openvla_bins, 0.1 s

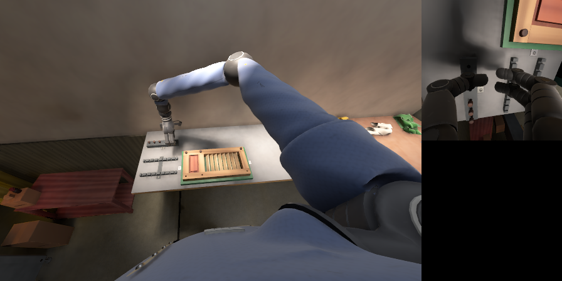R -264 10 969, 2 77 64, 8 63 -77, 13, tips 0 -18 159, 15 17 160, -15 17 160. Base. Head -15 50. Camera 845, 0 -63 -78

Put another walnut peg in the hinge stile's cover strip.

111 123 132 127 128 128 22 128 128 128 128 128 128 128 128 128 128 128 128 128 128
